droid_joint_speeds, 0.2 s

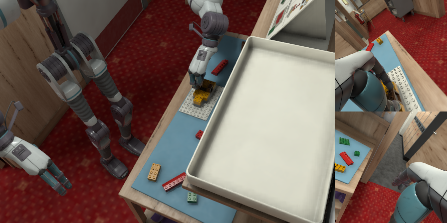R joints -32 66 30 136 49 -63 34, 428 -436 249, 1 1 -100, 100 1 1, 119, tips 21 -14 152, 30 130 154, 6 130 155. L joints 39 61 -55 108 89 -52 -50, 506 230 82, 1 -3 -100, -20 98 -3, 16, tips 22 -32 153, 24 -82 155, 9 -56 78. Torso joints 568. Base. Camera 1048 -470 1096, -44 40 -80, 78 62 -12

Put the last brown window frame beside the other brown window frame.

[0.00, 0.00, 0.00, 0.00, 0.00, 0.00, 0.00, 0.00, 0.000, 0.000, 0.000, 0.000, 0.000, 0.000, 0.000, 0.000, 0.000, 0.01, 0.01, 0.01, 0.02, 0.00, -0.02, 0.02, 0.87, 0.000, 0.000, 0.000, 0.000, 0.000, 0.000, 0.000, 0.000, 0.000, 0.001, 0.000, 0.000, 0.00]
